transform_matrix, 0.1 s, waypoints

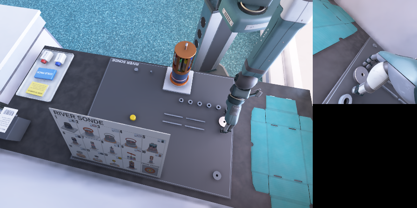R 529 -256 23, 1 -1 -100, 86 -50 1, 72, tips 15 3 125, 24 90 125, 6 90 125. Base. Camera 621 -610 732, -35 7 -93, 25 97 -2
matrix: 0.502 0.865 0.009 0.529 0.865 -0.502 -0.007 -0.256 -0.002 0.011 -1.000 0.023; gripper: 0.072; thumb: 0.015 0.003 0.125; index: 0.024 0.090 0.125; middle: 0.006 0.090 0.125
base: 0.000 0.000 0.000

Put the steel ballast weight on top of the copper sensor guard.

matrix: 0.512 0.859 0.013 0.529 0.859 -0.511 -0.013 -0.256 -0.004 0.017 -1.000 0.022; gripper: 0.057; thumb: 0.015 0.008 0.125; index: 0.024 0.080 0.125; middle: 0.006 0.080 0.126
base: 0.000 0.000 0.001
